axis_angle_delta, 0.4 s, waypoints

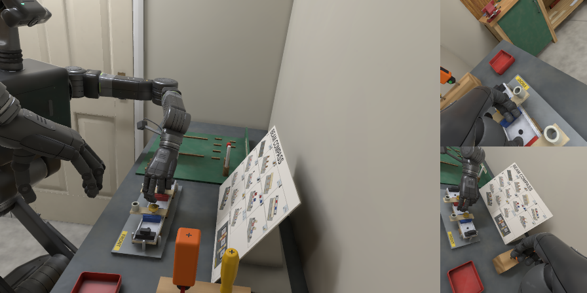R 519 -352 311, 0 0 -100, 64 77 0, 64, tips 14 7 124, 21 86 126, 4 87 126, -13 87 122, -27 89 109. L 495 -5 78, 0 0 -100, -9 100 0, 29, tips 11 -28 123, 24 -71 125, 6 -72 125, -10 -40 66, -21 -39 60. Base. Camera 846 -650 593, -24 87 -43, 94 31 11

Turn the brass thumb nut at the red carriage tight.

right position: -0.1 0.1 0.1; rotation: -0.34 -0.93 -0.09 0.1; gripper: 6.4; thumb: 0.0 0.0 0.0; index: 0.0 0.0 0.0; middle: 0.0 0.0 0.0; ring: 0.0 0.0 0.0; little: 0.0 0.0 0.0
left position: -1.1 2.1 -0.2; rotation: 0.29 0.80 0.53 0.3; gripper: 3.8; thumb: 0.8 1.0 0.2; index: 0.0 0.0 0.0; middle: 0.0 0.1 0.0; ring: 0.0 0.0 -0.1; little: -0.1 0.0 -0.1
base: 0.0 0.0 0.0
